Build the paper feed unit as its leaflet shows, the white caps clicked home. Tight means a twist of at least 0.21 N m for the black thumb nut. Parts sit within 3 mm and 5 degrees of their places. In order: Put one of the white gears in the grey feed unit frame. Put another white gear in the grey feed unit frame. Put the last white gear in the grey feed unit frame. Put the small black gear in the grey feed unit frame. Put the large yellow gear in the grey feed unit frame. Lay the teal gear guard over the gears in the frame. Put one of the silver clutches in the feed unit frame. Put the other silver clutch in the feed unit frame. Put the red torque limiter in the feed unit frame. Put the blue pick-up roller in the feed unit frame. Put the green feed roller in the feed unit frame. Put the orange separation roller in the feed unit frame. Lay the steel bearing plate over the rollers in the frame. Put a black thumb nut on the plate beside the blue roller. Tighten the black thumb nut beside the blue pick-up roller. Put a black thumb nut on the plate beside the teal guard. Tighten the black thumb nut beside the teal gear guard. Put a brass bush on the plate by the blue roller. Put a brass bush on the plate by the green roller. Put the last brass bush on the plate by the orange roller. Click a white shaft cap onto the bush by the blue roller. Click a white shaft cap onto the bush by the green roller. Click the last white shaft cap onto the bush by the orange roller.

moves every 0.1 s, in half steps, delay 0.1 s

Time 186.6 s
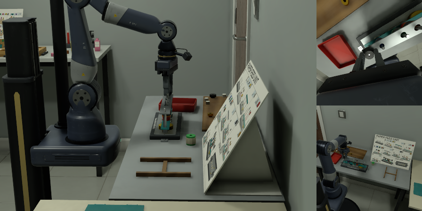C515 R509619721499600499469499405028e432527726

hold
R500500500500504500500
R500500500500536500500
R500500500500578500500
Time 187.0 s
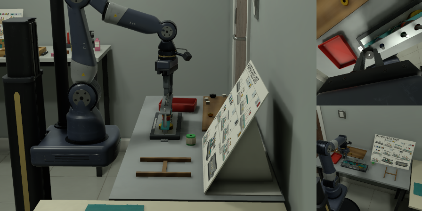C515 R509619721499600499459499409027e432527726

R500500500501602498500
R500500500501608498500
R500500500501608498500
R500500500501606498500
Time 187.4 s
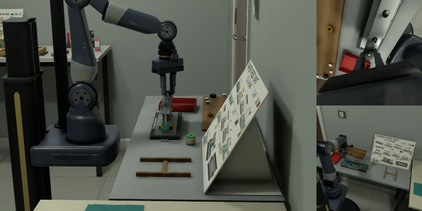C515 R509619721499600499411499455027e432527726

R500500500501606498500
R500500500501608498500
R500500500501608498500
R500500500501608498500
